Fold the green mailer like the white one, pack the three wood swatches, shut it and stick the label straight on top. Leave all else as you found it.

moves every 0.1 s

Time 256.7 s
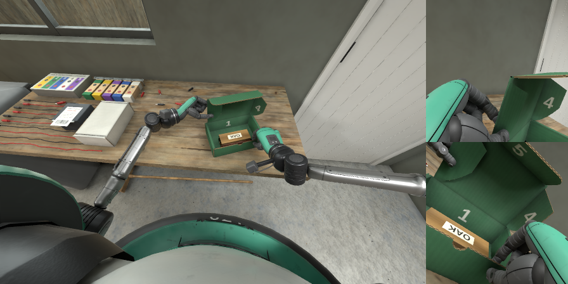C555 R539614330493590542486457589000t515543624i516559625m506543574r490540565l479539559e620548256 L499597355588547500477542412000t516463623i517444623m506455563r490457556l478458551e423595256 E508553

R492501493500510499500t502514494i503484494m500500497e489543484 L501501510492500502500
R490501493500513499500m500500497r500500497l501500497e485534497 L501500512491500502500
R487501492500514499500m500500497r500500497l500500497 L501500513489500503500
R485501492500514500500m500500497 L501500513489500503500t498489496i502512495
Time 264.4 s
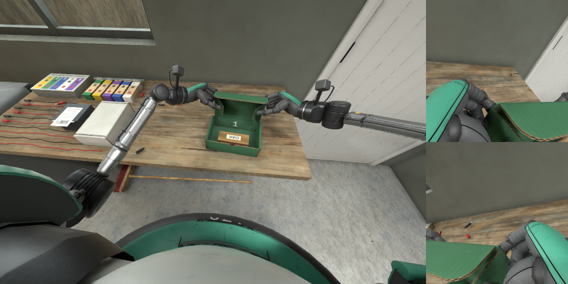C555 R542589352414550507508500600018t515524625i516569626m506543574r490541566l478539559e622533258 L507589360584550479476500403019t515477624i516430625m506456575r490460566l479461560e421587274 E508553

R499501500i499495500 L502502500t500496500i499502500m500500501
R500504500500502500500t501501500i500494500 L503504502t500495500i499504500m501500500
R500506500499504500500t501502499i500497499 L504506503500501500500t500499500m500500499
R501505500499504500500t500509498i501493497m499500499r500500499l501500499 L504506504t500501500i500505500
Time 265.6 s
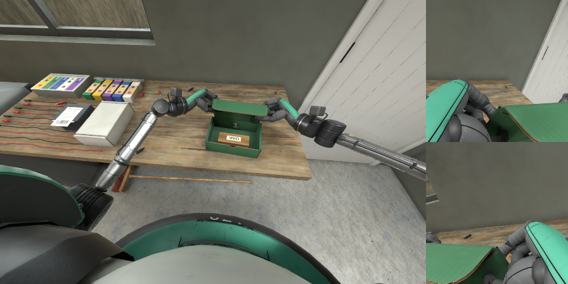C555 R540592347416550523511475596003t516533623i516560624m506543567r491541560l479540554e623551246 L507592356586550490475525407000t516464622i517446623m506457570r490460562l479460556e421591266 E508553

R497509485516499496500t500510497i501489497m500501498r499501498l500501498 L497508485516500497500t499502501i500501500m500500497
R497511484517500497500t500511497i501488496m500501498 L497510485517500497500t499500501i500502500m500500497r500500497l500500498
R497513483517500497500i501488496m500501498r500501498l500501498 L498512484516500497500t499496499i500504499m500500497r500500497l500500498
R498515484516500497500t500509497i502489496m500501498r500501498l500501498 L498513485515500497500t500493498i501505498m500500497l500500498
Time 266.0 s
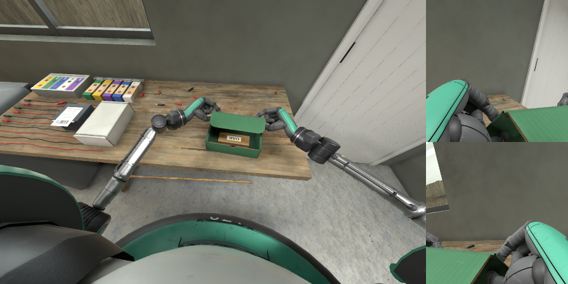C555 R539595342418547534509453588000t515538622i516556623m506545564r490542558l478541552e617568233 L506596350588547502477547415000t515466623i517446623m506457566r491460559l479460553e421595255 E508553

R498516486515500497500i502489496 L498514487515500497500t501491497i501506498m500500497r499499498l500499498
R499515488513500498500t501509497m500500499 L498514489513500497500t501490497i501507497m500499498
R500510493508500498500 L499509494508500498500t501491497m500499498r500499499l500499499
Rt501510497i501490497 L500504498t501489497i501509497r500499499l500499499
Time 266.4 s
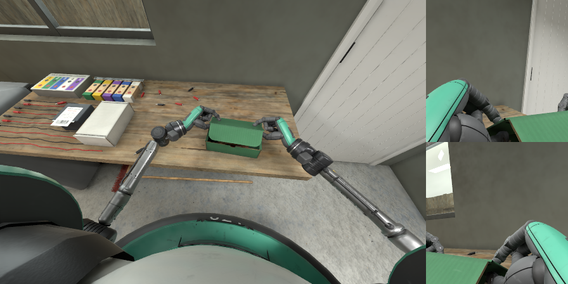C555 R539600338420544541508440580000t515538622i517555623m507545563r490543556l478542551e609579224 L505600347589544509479560423000t515464623i517447623m506456564r490459557l479459552e427598247 E508553

R501502500501500500500 Lt502491498i501507498m500499499
Rt501511497 Lt502490497i502509497r500499499
Rt501512496i502489496 Lt502489496r500499499
Lt502487496i502511496
Rt501505498i501495498 Lt502490497i501508497r499499499
Rt500499500i499500500 Lt502492498i500507498
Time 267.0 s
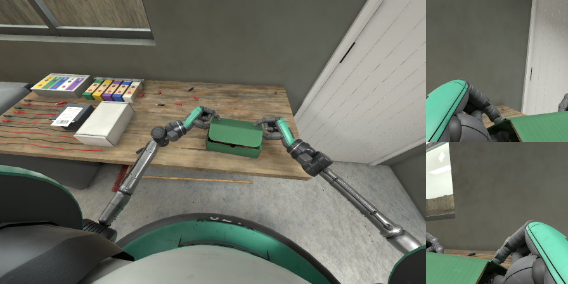C555 R539600338419543541508440579000t515538623i517555624m507545563r490543556l478542551e608579224 L505600347590544509479560423000t516464623i518447624m506455563r490458556l478458551e427598247 E508553

Rt500499500i499501500 Lt502490497i500508497
Rt500498500i500502500 Lt502488496i501510496
Rt500499500i500502500 Lt503487495
Rt501498500i500503500 Lt503486495i502511496
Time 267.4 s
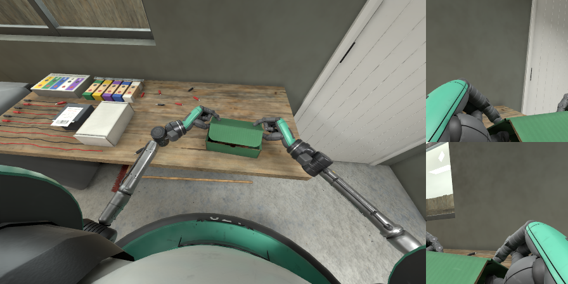C555 R539600338420543541508440579003t514534623i516558624m507545563r490543556l478542551e608579224 L505600347590544509479560423000t515464623i517447624m506455563r490457556l478458551e427598247 E508553

Rt501490500i499511500m500501503r500499504l500500502
Rt501483500i499519500m500500505l501498505
Rt501482500i499517501m500499504r500499503l500499503
Rt501485500i499508501m500498507r500497504l501498505
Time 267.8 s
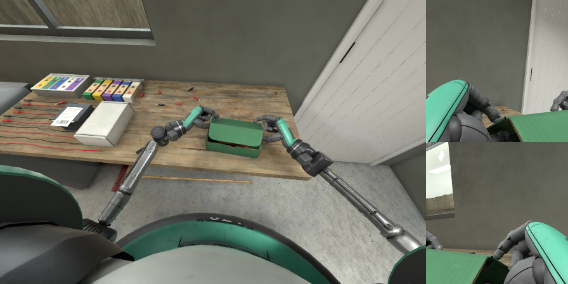C555 R539600338420543541508440580026t515518624i515575625m507545567r490542560l478540555e608579224 L505600347590544509479560423000t516464623i517447624m506455563r490457556l478458551e427598247 E508553

Rt501491500m500499506r500498504
Ri500498500m500500505l501499504
R501499501t501499500m500500503r500500502
R503499500t501502500r500500502
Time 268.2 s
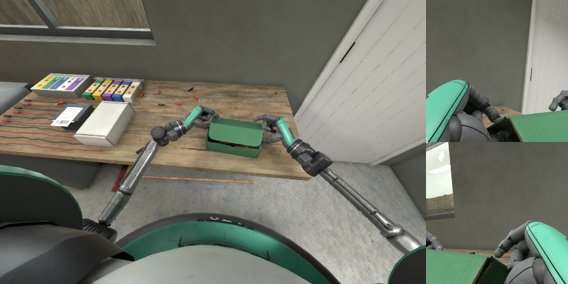C555 R539600338420543541508440580035t515510624i515576625m507544573r490540564l479539559e608579224 L505600347590544509479560423000t516464623i517447624m506455563r490457556l478458551e427598247 E508553

R506498499t501504501
R511498498t501506501r500501501
R517497497t501506501
R523496495t500506500
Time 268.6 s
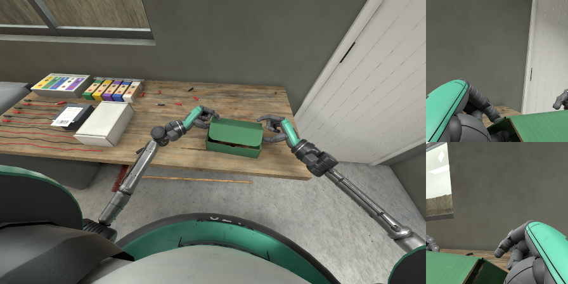C555 R543599337420543541508440580030t516514624i515576625m507543574r490540566l479539559e610577222 L505599347590543509479560423000t516464623i517447624m506455563r490457556l478458551e427598247 E508553

R523494492498502496500
R517491489494505491500
R511488487492508487500
R507488487491509486500
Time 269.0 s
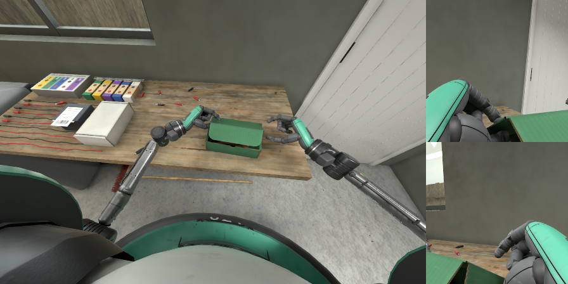C555 R552596333427554543507444583027t516518624i515576625m507543574r490540566l479539559e617567218 L505600347590543509479560423000t516464623i517447624m506455563r490457556l478458551e427598247 E508553

R503488489491508486500 Lt504487495i502512495
R499488491491508486500
R494488493491508486500
R490488494491509486500
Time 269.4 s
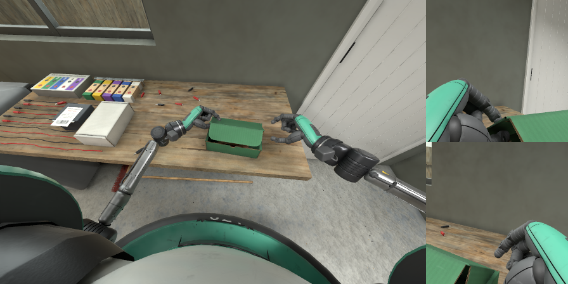C555 R553593329443570543507452588027t515518624i515576625m507543574r490540566l479539559e625551220 L505600347590544509479560423000t516464623i517447624m506455563r490457556l478458551e427598247 E508553

R488488496491510485500
R486489497491510485500
R482490498490509485500
R478492499490508486500
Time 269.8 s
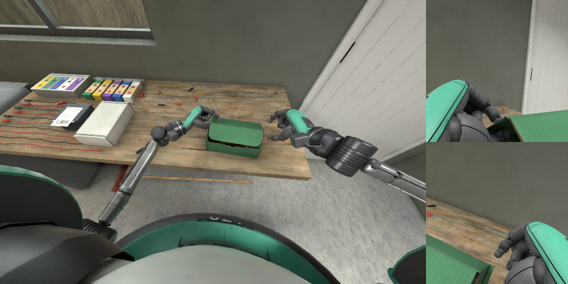C555 R547588328466586538511463592027t515518624i515576625m507543574r490540566l479539559e625553229 L505600347590544509479560423000t516464623i517447624m506455563r490457556l478458551e427598247 E508553

R472495501490508486500
R466499504490509485500
R459502507491509485500
R455505508491509485500
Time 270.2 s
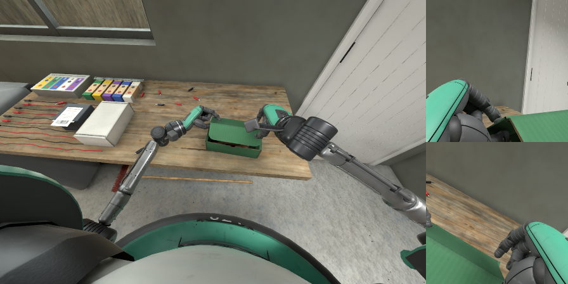C555 R534587328488595529515473595027t515518624i515576625m507543574r490540566l479539559e608574249 L505600347590544509479560423000t516464623i517447624m506455563r490457556l478458551e427598247 E508553

R451509506494508487500e437523556
R449513504498506490500e443514543
R454514502501504494500
R465513501503502497500
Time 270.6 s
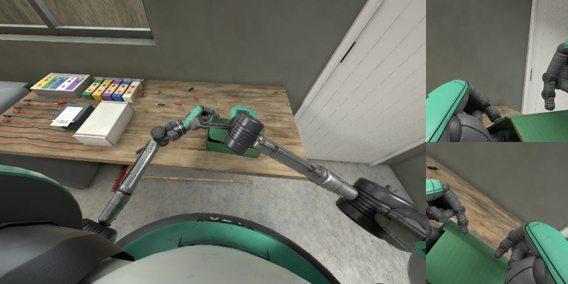C555 R515591329505597525519475595027t515518624i515576625m507543574r490540566l479539559e585581267 L505599347590544509479560423000t517464623i517447624m506455563r490457556l478458551e427598247 E508553

R479509500
R491505499
Rt500501500 Lt505485495
Rt500506499i501493499m500500499r500500499l500500499
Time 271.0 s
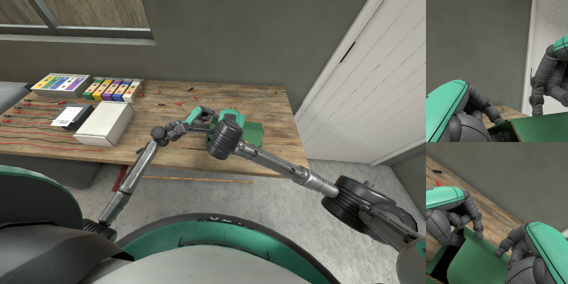C555 R509593329506596527520472594028t515518624i514578625m507543574r490540566l479539559e580582268 L505600346589544509479560423000t516465623i518448624m506455563r490457556l478458551e427598247 E508553

Rt500507499i501491499m500500497r500500497l500500498
R500501500500499500500l500500497 Lt503489497i500507498
Rt500504500m500500497r500500497 Lt501497499i500502499
Rt500503500i501492500m500500497r500500497l501501498 Lt500500499i500499500
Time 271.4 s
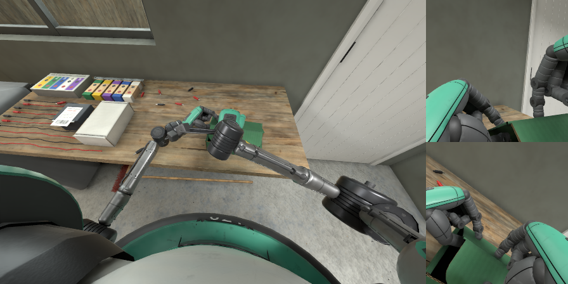C555 R509594329506596527519472594020t515524624i515575625m507543571r490540563l479539557e580582268 L505600346590544509478560423000t516466624i517448624m506455563r490457556l478458551e427598247 E508553

Rt500503500m500500497l501501498 Lt500500499i500498500
Rt500501500i501494500m500500497r500501498l500501498 Lt501500499i500497500
Rt500499500i501497499 Lt501501500i500496500
Rt500498500r500501500 Lt500505500i499491501m500500502r500501502l500501501
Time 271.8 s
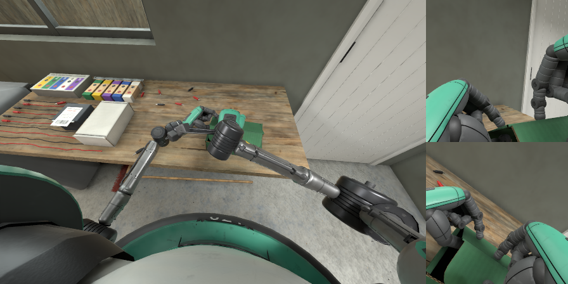C555 R509594329505596527519472594018t515525624i515572625m507543568r490541560l479540554e580582268 L505600346589544509478560423004t516470623i517446624m506455563r490457556l478458551e427598247 E508553

Ri501499500m500500501r500500501l500500501 Lt500508501i499487502m500502504r500501504l501502503
Rt500498500i500499500m500500502r500500502l501499502 Lt500508500i499489501m500501508l501502505
Rm500500503 Lt500506501i499493501m500501504r500501506l500501503
Rt500498501i500499500r500500502l501499502 Lm500500502
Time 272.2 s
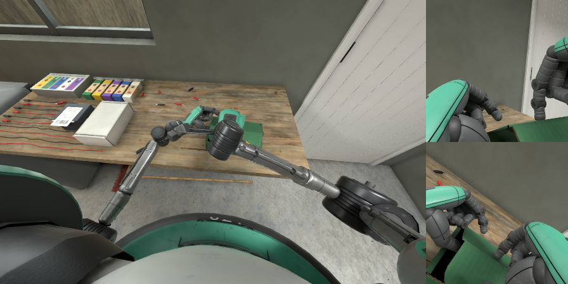C555 R509594329505596527519472594020t515523624i515573625m507543569r490541562l479540556e580582268 L505600347589544509479560423018t515478624i516434625m506456569r490458560l479460555e427598247 E508553

Rm500500502 Li499498500m500500502r500500503l500500502
Rr500500502 Lt501499500r500500502
Rm500500502l500500501 Lt501498500r500500502
Lt502497499m500500502l501500502
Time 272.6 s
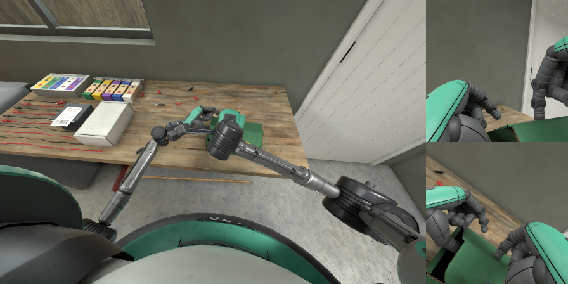C555 R509594329505596527519472594022t515522625i515574625m507543572r490541564l479539558e580582268 L505600347589544509478560423022t514481625i515431625m506456571r490459565l478460557e427598247 E508553

Ri500499500 L498499500t502496499m500500502r500500502
L495499501m500500502r500501501
L491498502t502496500m500500502l500500501
L486498503t501496500
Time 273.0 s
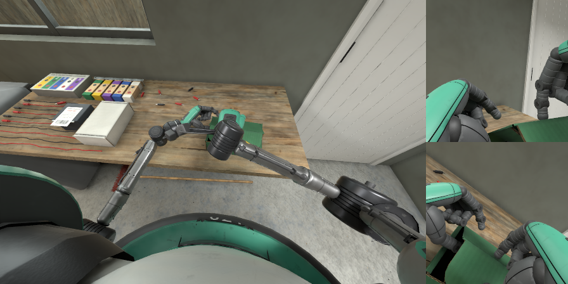C555 R509594329505596527519472594022t515522625i515574625m507543572r490541564l479539558e580582268 L503600347590544509479560423020t515479624i515431625m506457573r490460566l479461559e426598247 E508553

L479497504
L475496507500501501500t500496500
L478495513498504506500t500498500l501500501
L485494519495508511500t499499500
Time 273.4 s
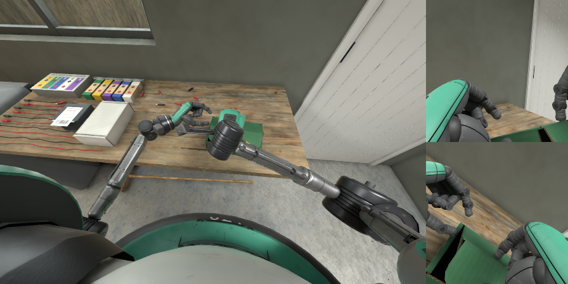C555 R509594329505596527519472594022t515522625i515574625m507543572r490541564l479539558e580582268 L494598351587548505473557423016t516475624i515431625m506457574r490460566l479461559e422596250 E508553

Rl500500501 L494496524494509514500t499501500
L501499526493509514500
L508503528494509514500
L514505529494509515500
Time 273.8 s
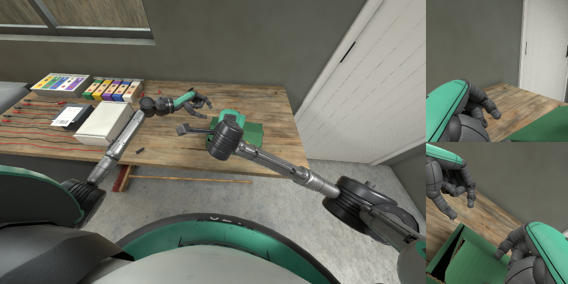C555 R509594329505596527519472594022t515522625i515574625m507543572r490541564l479539559e580582268 L494599359578562490455545423017t515476624i515431625m506457574r490460566l479461560e417589268 E508553

L517506530494508515500
L520507529494508514500
L525511525495508513500
R500501501 L531516519496506511500
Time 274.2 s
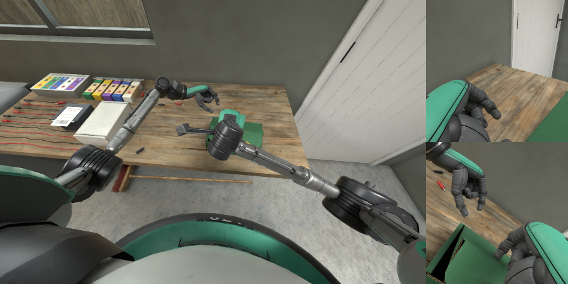C555 R509594329505596527519472594022t515522625i515574625m507543572r490541564l479539559e580582268 L503604371560575474437526427017t515476624i515431625m506457574r490460566l479461560e426580287 E508553

R501503506501500500500 L537522508497503507500
R503506510502500500500 L538526498499501503500
R503508512 L530525491
R503509510 L518519490
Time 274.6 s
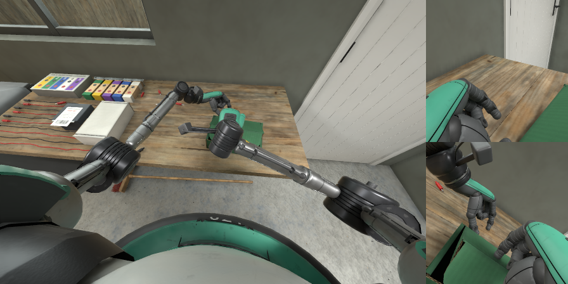C555 R510596333505596529519471594024t515519625i515573625m507543572r490541564l479539559e581582268 L516612371557577472434522428015t514473624i515431625m506457574r490460566l479461560e437578292 E508553

R502509509501500500500 L508513491
R502509507503500499500
R500512501508500498500 Lt502504501
R499515495512500497500e507503491 Lt502505501
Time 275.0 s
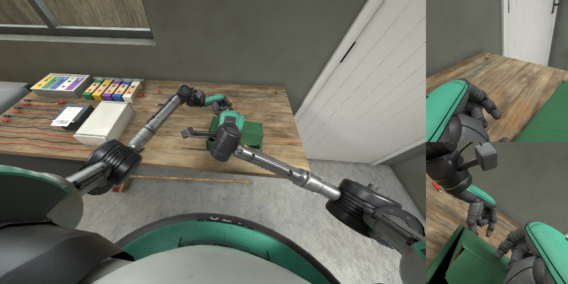C555 R510600335507593535518464592025t514518625i515573625m507543572r490541564l479539559e582583266 L517615369557578472434522428014t514473624i515431625m506457574r490460566l479461560e438580291 E508553

R498516491514500497500e507503490 Lt503505501
R499514491514500497500e506503491 Lt503505501
R499509494
R499504498504500500500
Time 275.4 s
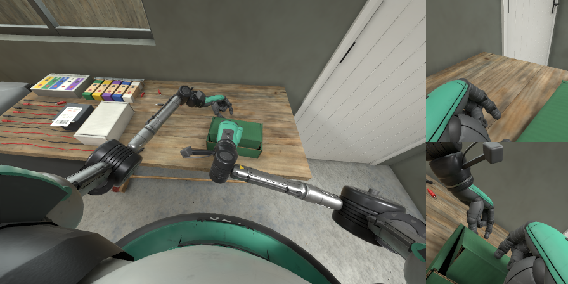C555 R510604332510587549517450585025t514519625i515574625m507543572r490541564l479539559e584584263 L517615369556578472434522428017t515476625i515431625m506457574r490460566l479461560e438580291 E508553

hold
hold
R500501499499500500500
R499503494493500501500t501501500i500499500 Lt503503500
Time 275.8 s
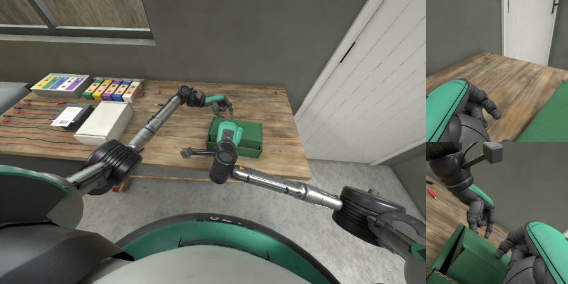C555 R510604332509587548517451585024t514520625i515575625m507543572r490541564l479539559e584584263 L517615369557578472434522428017t515476625i515431625m506457574r490460566l479461560e438580291 E508553

R498505489486500503500t500499500i500499500
R497506489483500504500i500499500 Lt502502500
R498506494483500504500t499496500i500499500
R499503498484500503500t500496500i501501500 Lt498498500
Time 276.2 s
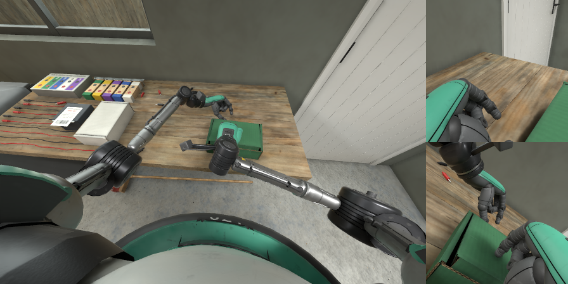C555 R509607328505596528519472594028t514518625i514578626m507543572r490541564l479539559e582585263 L518615369557577472434522428020t517478625i515431625m506457574r490460566l479461560e437580291 E508553

R500503499485500503500t500495500i500502500 Lt498497500
R500505500484500503500t501496500i501502500m500500501r500500501
R500506501482500504500t501498500
R500505502482500504500m500500501r500499501l500500501
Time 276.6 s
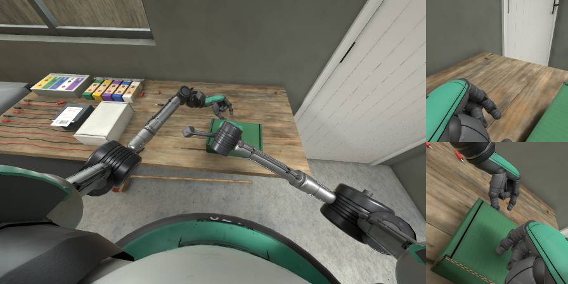C555 R509609328500600505520495598033t514514625i515581626m507543573r490541565l479539559e579585264 L517615369557577472435522428017t515476625i515431625m506457574r490460566l479461560e437580291 E508553

R500503502485500504500e494497508
R500504500490500502500i501499500m500500501
R500504499i501498500r500500501 L499499502
R500495499 L499490506
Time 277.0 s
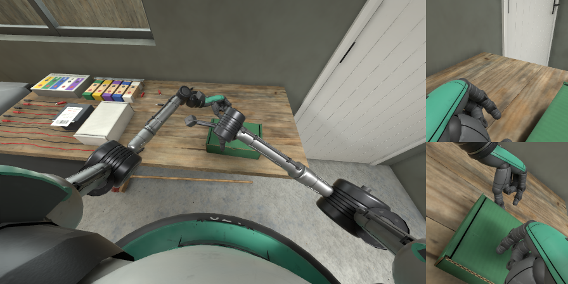C555 R509608328498600494520506598034t515514625i514583625m507543574r490540566l478539560e578584267 L517615369557577472435522428017t515476625i515431625m506457574r490460566l479461560e437580291 E508553

R500484500i502496500 L497479511
R500474501i501497500 L491467511e490487510
R500474500i500499500 L484461507
R499483499 L483463504
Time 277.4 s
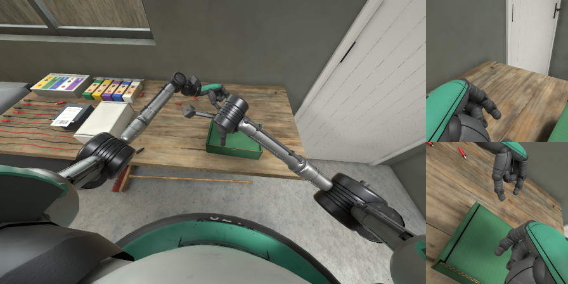C555 R509600327498600493520507598032t515514625i516579625m507543574r490540566l478539560e576583269 L514604372557578472435522428017t515476625i515431625m506457574r490460566l479461560e434576294 E508553

R499493500 L487473502
R500499500 L494485502
hold
hold
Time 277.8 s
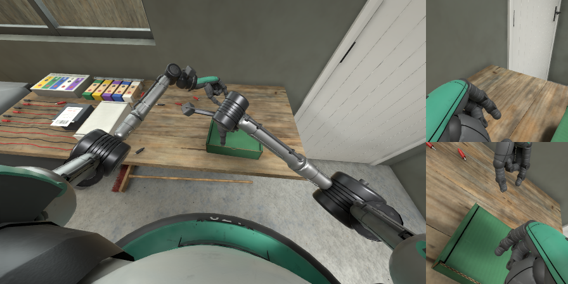C555 R509598327498600493520507598032t515514625i515579625m507543574r490540566l478539560e576582270 L511596373557578472435522428017t515476625i515431625m506457574r490460566l479461560e431574295 E508553

hold
hold
hold
R504493501501497500500t501503500i500497500 L489498496503496500500t500497500i500502500
R509488503501492499500t501505500i500495500 L478497492505492500500t500496499
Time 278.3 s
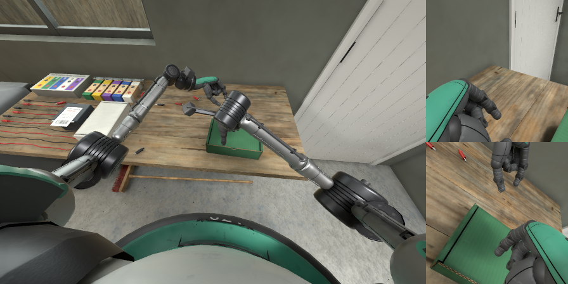C555 R510597328499600494517506598031t515515625i515578625m507543574r490540566l478539560e576582270 L508596372558578476437524426015t515474625i515431625m506457574r490460566l479461560e430575294 E508553

R515488505502486499500t500505500 L465495488508488501500t500486496i501512497m500500498r500499498l500500498
R520493507502482499500t500505500i500495500 L459493485509486500500t500499500i500501500m500500501r500499500l500501500
R523496507502480499500t500504500i500495500 L457493483510484500500t501492498i501507498m500500499r500500499l500500499
R524498508502480499500t500505500i500495500 L459494483510484500500t499506502i499496502m500500501r500500501l500500501
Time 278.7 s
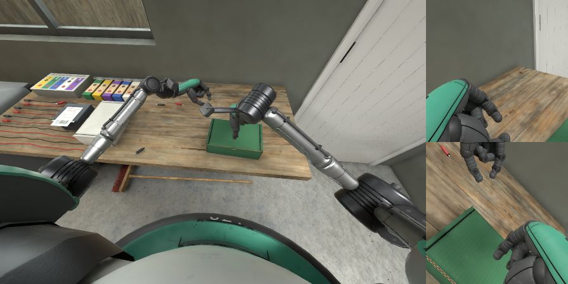C555 R518594331502600496492504600022t515520625i515571625m507543574r490540566l479539560e586579268 L492594368560580499453534418004t516467623i516438624m507457573r490460565l479461559e413580279 E508553

R524499508502480500500t500505500i500495500 L461496484510484501500
R524499508502479499500t500505500i500495500 L463498485510485501500
R524499507503479499500t500505500i500495500 L466499485510485500500t500503500
R524499507503480499500t500505500i500495500 L469500484510485500500t500501500
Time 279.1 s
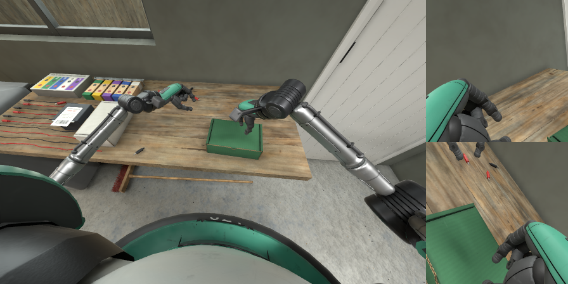C555 R528594334504600501464501593013t515526625i516566625m507543574r490540566l478539560e598575263 L477593362557579523472545416012t515472624i515434626m507457574r490460566l478461560e400580262 E508553

R524499508502480499500t500506500i500495500 L471502484510484500500
R523499508502480499500t500506500i500495500 L472503484510484500500
R524499508502479500500t499506500i500495500 L472504485510484500500
R524499508502480500500t499506500i500495500 L472505486510484501500
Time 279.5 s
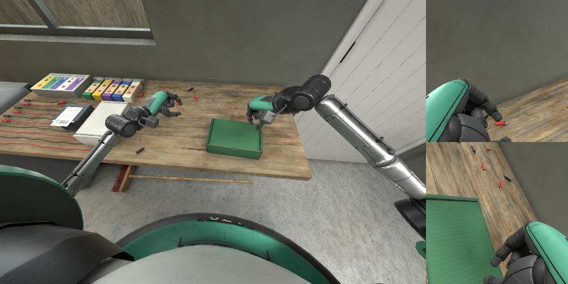C555 R537594338504600505439499579003t515533625i516560626m507543574r490540566l478539560e606570258 L465593357549574546490557419012t515473624i515434626m507457574r490460566l478461560e401585243 E508553

R524499508503480499500t500505499i501496499 L472505486509484501500
R524498508503480499500t502515495i503485495m500500498r500500498l500500498 L471505486509483501500
R524499508503479499500t501505499i501495499m499500500r500500499l501500500 L471505486510483500500
R524499508502479499500t501510497i501491497m500500498r500500498l501500498 L473506486510484500500
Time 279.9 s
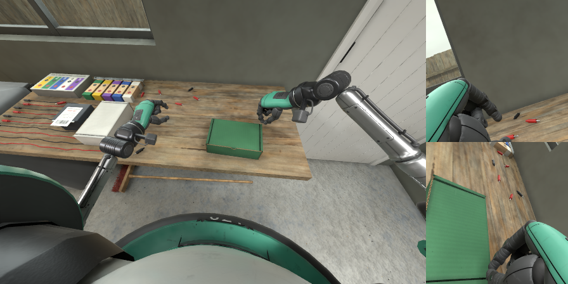C555 R546594341503599510419497558000t516540623i517553624m506543573r490540565l479539559e611566256 L453594352536566566507568427012t515473624i515434626m507457574r490460566l478461560e414591224 E508553

R524499508502479498500t500501500i499500500m500500497r500500497l501500497 L478506488508487501500
R523499508502480498500t500497501i499504501m500500501r500500501l500500501 L483505492506490501500
R519499507502484499500 L491503496503494500500
R514500505502488500500t500497501l500500502
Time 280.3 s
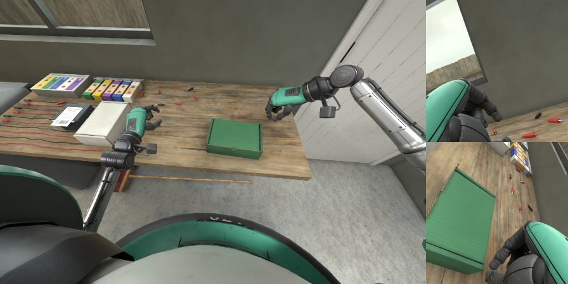C555 R555594345502599513407497536000t515538624i516556625m506543574r490540566l479539559e612563257 L446595349527562574515573434012t515473624i515434626m507457574r490460566l478461560e425593214 E508553

R508500502501493500500l500500501 L500500500
hold
hold
R499500500
